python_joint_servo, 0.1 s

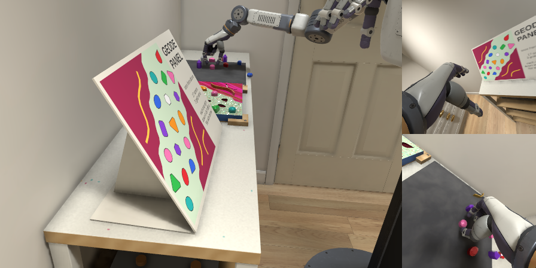R joints -34 52 60 67 69 -58 -24, 250 -818 894, 3 -2 -100, 84 -55 3, 19, tips 15 24 124, 15 71 126, 7 44 74, -10 40 66, -21 39 59. L joints 125 17 -97 143 -113 99 -53, 381 22 1162, 35 0 -94, -94 -2 -35, 96, tips 15 12 123, 21 -106 124, 4 -106 125, -13 -107 122, -28 -104 102. Torso joints 740. Base. Camera 832 470 1257, -34 -82 -45, -93 37 2
right.servo_j([-0.597, 0.912, 1.050, 1.175, 1.206, -1.004, -0.410])
right.gripper.move(0.019)
right.move_thumb(0.015, 0.024, 0.124)
right.move_index(0.015, 0.071, 0.126)
right.move_middle(0.007, 0.044, 0.074)
right.move_ring(-0.010, 0.040, 0.066)
right.move_little(-0.021, 0.039, 0.059)
left.servo_j([2.190, 0.288, -1.696, 2.489, -1.968, 1.731, -0.933])
left.gripper.move(0.096)
left.move_thumb(0.015, 0.012, 0.123)
left.move_index(0.021, -0.106, 0.124)
left.move_middle(0.004, -0.106, 0.125)
left.move_ring(-0.013, -0.107, 0.122)
left.move_little(-0.028, -0.104, 0.102)
torso.move(0.740)
base.move(0.000, 0.000, 0.000)

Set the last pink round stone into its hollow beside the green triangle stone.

right.servo_j([-0.577, 0.907, 1.027, 1.147, 1.221, -0.989, -0.454])
right.move_index(0.015, 0.070, 0.126)
right.move_ring(-0.010, 0.040, 0.065)
